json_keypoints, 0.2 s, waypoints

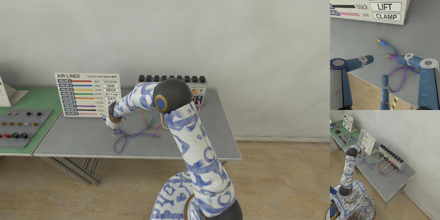R 480 451 948, 31 38 -87, -27 -84 -47, 54, tips 0 -36 139, 30 17 137, -30 17 137. Base. Head 0 48. Camera 19 152 1594, 67 0 -74, 0 -100 0
{"arm": {"points": [442.9, 405.3, 1052.4, 489.7, 482.8, 965.3, 469.8, 420.0, 930.5], "thumb": [0.0, -36.2, 138.8], "index": [30.0, 17.3, 137.3], "middle": [-30.3, 17.4, 137.3]}, "base": [0.0, 0.0, 0.000], "head": [0.000, 0.837]}

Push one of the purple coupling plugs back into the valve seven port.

{"arm": {"points": [424.1, 392.0, 1085.6, 467.7, 442.2, 981.7, 442.8, 394.8, 963.8], "thumb": [0.0, -28.1, 132.4], "index": [21.0, 12.3, 132.2], "middle": [-21.3, 12.4, 132.3]}, "base": [0.1, 0.0, 0.000]}
